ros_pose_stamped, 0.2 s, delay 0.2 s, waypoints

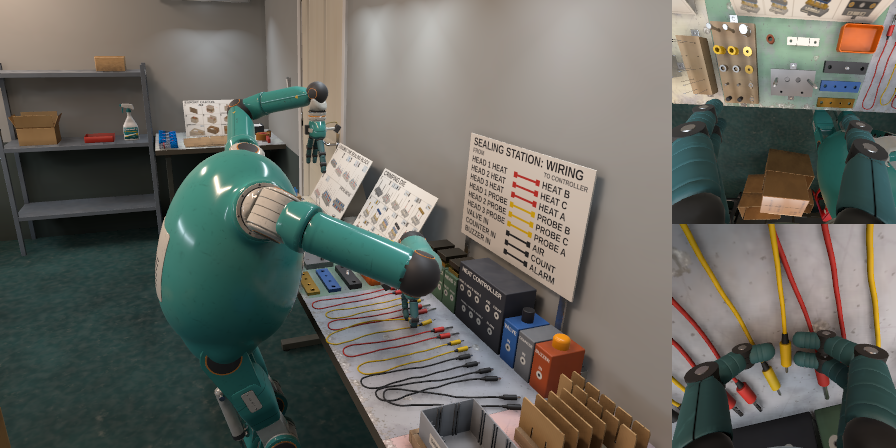R 422 -162 1, 6 1 -100, 29 96 3, 17, tips 0 -18 130, 12 16 131, -12 17 131. L 300 360 337, 0 0 -100, 0 -100 0, 126, tips 0 75 145, 12 -74 147, -12 -74 147. Base. Camera -164 -1268 733, 29 89 -34, 95 -31 1
right_pose: {position: {x: 0.4217, y: -0.1621, z: 0.0008}, orientation: {x: 0.148, y: 0.988, z: 0.011, w: 0.028}}
right_gripper: {position: 0.0174}
right_thumb: {thumb_x: 0.0000, thumb_y: -0.0177, thumb_z: 0.1297}
right_index: {index_x: 0.0115, index_y: 0.0165, index_z: 0.1305}
right_middle: {middle_x: -0.0115, middle_y: 0.0172, middle_z: 0.1309}
left_pose: {position: {x: 0.2999, y: 0.3603, z: 0.3366}, orientation: {x: 1.000, y: 0.001, z: 0.000, w: 0.001}}
left_gripper: {position: 0.1261}
left_thumb: {thumb_x: 0.0000, thumb_y: 0.0751, thumb_z: 0.1454}
left_index: {index_x: 0.0115, index_y: -0.0740, index_z: 0.1466}
left_middle: {middle_x: -0.0115, middle_y: -0.0740, middle_z: 0.1466}
base: {forward: 0.0000, left: 0.0000, turn_left: 0.000}

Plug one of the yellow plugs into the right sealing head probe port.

right_pose: {position: {x: 0.4215, y: -0.1622, z: -0.0003}, orientation: {x: 0.148, y: 0.988, z: 0.014, w: 0.029}}
right_gripper: {position: 0.0030}
right_thumb: {thumb_x: 0.0000, thumb_y: -0.0117, thumb_z: 0.1299}
right_index: {index_x: 0.0115, index_y: 0.0075, index_z: 0.1310}
right_middle: {middle_x: -0.0115, middle_y: 0.0086, middle_z: 0.1309}
left_pose: {position: {x: 0.3003, y: 0.3601, z: 0.3371}, orientation: {x: 1.000, y: 0.001, z: 0.003, w: 0.002}}
base: {forward: -0.0002, left: -0.0001, turn_left: 0.000}
